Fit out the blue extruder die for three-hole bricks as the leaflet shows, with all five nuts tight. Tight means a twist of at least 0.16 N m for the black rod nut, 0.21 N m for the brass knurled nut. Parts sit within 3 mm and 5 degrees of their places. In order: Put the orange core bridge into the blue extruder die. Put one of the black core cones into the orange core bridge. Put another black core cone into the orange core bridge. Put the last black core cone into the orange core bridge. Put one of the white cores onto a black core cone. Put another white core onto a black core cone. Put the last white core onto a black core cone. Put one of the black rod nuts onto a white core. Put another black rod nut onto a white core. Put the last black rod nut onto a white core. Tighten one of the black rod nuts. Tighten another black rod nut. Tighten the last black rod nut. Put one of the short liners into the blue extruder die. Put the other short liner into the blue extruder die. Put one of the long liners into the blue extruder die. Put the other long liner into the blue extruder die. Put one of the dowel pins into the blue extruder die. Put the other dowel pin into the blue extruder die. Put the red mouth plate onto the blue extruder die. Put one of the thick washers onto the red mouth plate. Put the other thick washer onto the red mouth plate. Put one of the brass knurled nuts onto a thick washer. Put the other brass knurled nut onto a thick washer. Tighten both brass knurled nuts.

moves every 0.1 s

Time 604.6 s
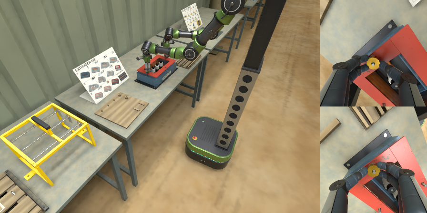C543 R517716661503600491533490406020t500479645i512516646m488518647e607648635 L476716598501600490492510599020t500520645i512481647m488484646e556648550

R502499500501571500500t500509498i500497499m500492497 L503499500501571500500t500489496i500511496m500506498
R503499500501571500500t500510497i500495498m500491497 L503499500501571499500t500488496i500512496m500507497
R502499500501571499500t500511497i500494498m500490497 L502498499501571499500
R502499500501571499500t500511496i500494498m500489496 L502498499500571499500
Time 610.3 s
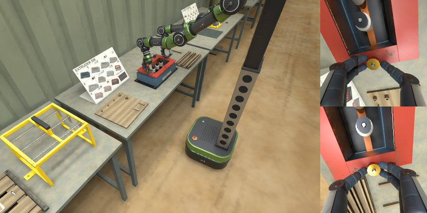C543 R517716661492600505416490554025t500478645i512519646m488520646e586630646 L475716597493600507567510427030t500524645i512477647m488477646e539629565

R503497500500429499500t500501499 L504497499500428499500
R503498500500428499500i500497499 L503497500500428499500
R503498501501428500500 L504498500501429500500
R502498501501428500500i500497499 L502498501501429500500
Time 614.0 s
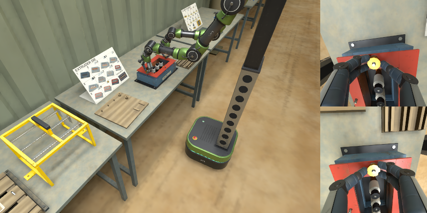C543 R516716661507600495583491445021t500479645i512517645m488516646e612650636 L475716597506600493434509574021t500522645i512484646m488483646e561650549

R503499501500546500500t500517493i500487496m500487495 L503499500500546500500t500473488i500518492m500517493
R503499501501556500500 L503499500501556500500i500519492m500517493
R503499501501562500500 L504499500501562499500t500476489m500517493
R503499501501565500500t500518493i500487495m500486495 L504498500501565499500
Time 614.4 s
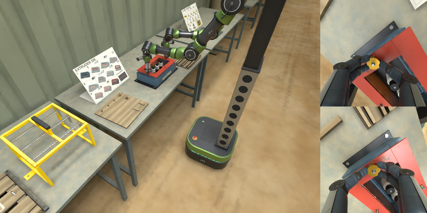C543 R517716661504600491539490408020t500479644i512516646m488516646e607648635 L475716598501600490486510599019t500520644i512484646m488484645e556648550

R503499501501566500500t500520492i500485494m500484494 L504498500501566499500
R503498500501566500500t500522491i500482493m500482493 L504498500501567499500
R504498500501566499500t500523490i500481492m500481492 L504498499501566499500
R504498500500566499500 L504498499500566499500
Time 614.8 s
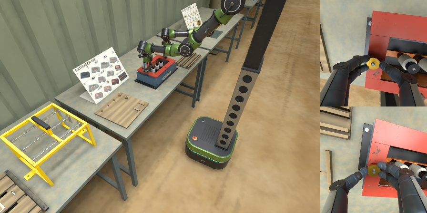C543 R517716661496600491464491407019t500480644i512516646m488516646e597642636 L476716597494600493559509580019t500519644i512484646m488484645e547641553

R504498500500566499500 L504498499500566499500
R504498500500565499500 L504498499500565499500
R504498500501558499500t500520492i500483493m500483493 L504498499500558499500
R504498500500549499500t500521491i500482493m500482493 L504498499500549499500
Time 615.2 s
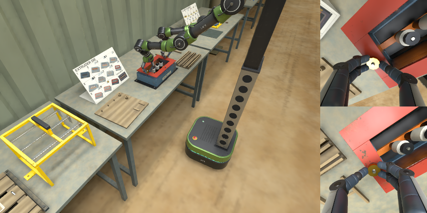C543 R517716661492600496411491456019t500480644i512517646m488516646e588633639 L476716597491600498598509519019t500519644i512483646m488484645e539632559

R504498500500538499500t500522490i500481492m500481492 L504498499500538499500
R504498500500529500500 L504498500500529499500
R504498500500523500500 L504498500500523500500
R504498500500520500500 L504498500500520500500
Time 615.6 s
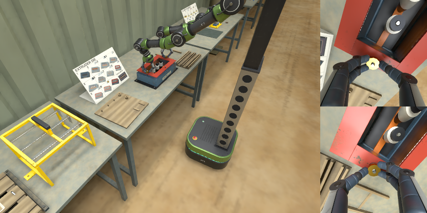C543 R517716661492600500401492494019t500480644i512517646m488516646e585629642 L476716597492600502598508481018t500519644i512483646m488483646e536628562

R504498500500519500500 L504498500500519500500
R504498500500519500500 L504498500500519500500
R504498500499519501500 L504498499500519501500
R504498500499520501500 L504498500500519501500
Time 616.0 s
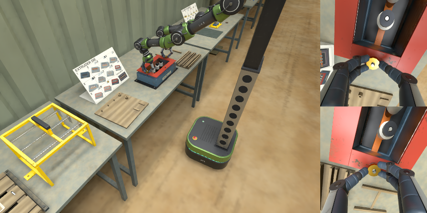C543 R517716661492600502401492513019t500480644i512517646m488516646e584628643 L476716597493600504592508462018t500519644i512483646m488483646e536627564

R504498500500520501500 L504498500499519501500
R504498500500520500500 L504498500499519500500
R504498500500519500500 L504498500500520500500
R504498500500519500500 L504498500500520500500
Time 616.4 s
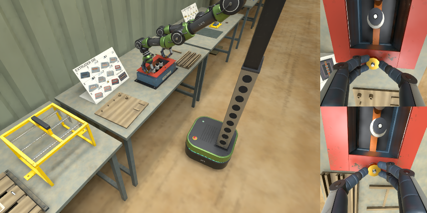C543 R517716661492600503407491535019t500480644i512517646m488517646e584628645 L476716597493600505581508442019t500519644i512483646m488483646e537627565

R504498500500520501500 L504498499500520501500
R504498500500520501500 L504498499500519501500
R504498500500520501500 L504498500500519501500t500478490i500520491m500518492
R504498500500520500500 L504498500500519500500
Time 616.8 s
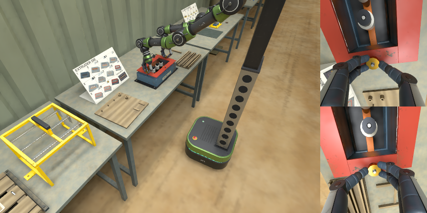C543 R517716661493600505418491557019t500481644i512517646m488517646e586630645 L475716597495600507564509424019t500519644i512483646m488483646e539629565

R504498500500520500500t500521491i500480491m500479491 L504498500500520500500
R504498500499520501500 L504498500500520500500
R504498500499520501500 L504498500500520501500
R504498501500520501500t500520492i500482492m500477490 L504498500500520501500
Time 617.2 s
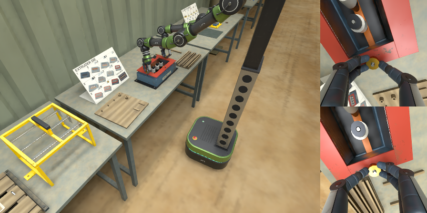C543 R516716660494600506431492572018t500482643i512515645m488519646e588632646 L475716597497600508548508413019t500519644i512483646m488483645e541631565

R505499501500520500500 L504498499500520501500
R505499501500520500500 L504498499500519501500
R505499501500516501500 L504498499500515501500
R506499501500512501500 L504498500500512501500
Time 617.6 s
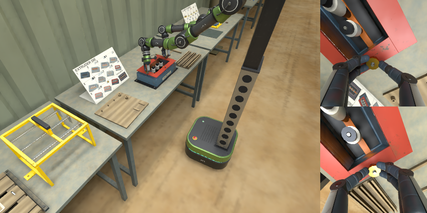C543 R516716660496600507450492586018t500482643i512514645m488519646e590634646 L475716597498600509526509404019t500519644i512483646m488483645e544634565

R506498501500509501500 L504498500500509500500
R506499501500508500500 L504498500500508500500
R506499501501508500500 L504498500500507500500
R506499501501508500500 L504498500500507501500
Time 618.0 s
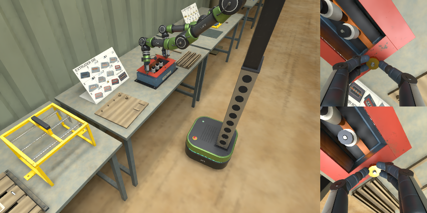C543 R516716660497600507458492591018t500482644i512514645m488519646e591635646 L475716597500600509517509402019t500519644i512483646m488483645e544634565

R506499501501508501500t500519492m500475489 L504498499500507501500
R506499501500507501500 L504498499500507501500
R506499501500507501500 L504498499500507501500
R506499501500507500500 L504498500500507501500
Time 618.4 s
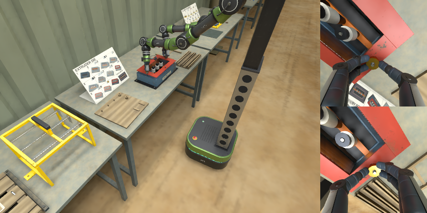C543 R516716660497600508465492593018t500482644i512514645m488519646e592636646 L475716597500600508509508401019t500519644i512483646m488483645e546636564

R506499500500508500500 L504498500500507501500
R506499500500508500500 L504498499500507501500
R506499500501508501500 L504498499500507500500
R506499500501507501500 L504498499500507500500
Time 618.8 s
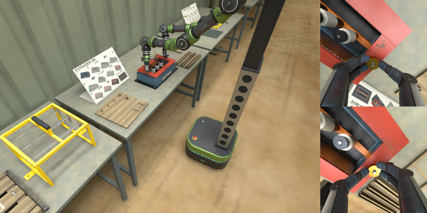C543 R516716661498600508473492596018t500482644i512514645m488519646e593636646 L475716597500600508502508400019t500519644i512483646m488483645e547636564

R506499500500507501500 L504498499500507500500t500479491i500521491m500520492
R506499500500507500500 L504498499501507501500
R506499500500508500500 L504498499501507501500
R506499500501507500500 L504498499500507501500
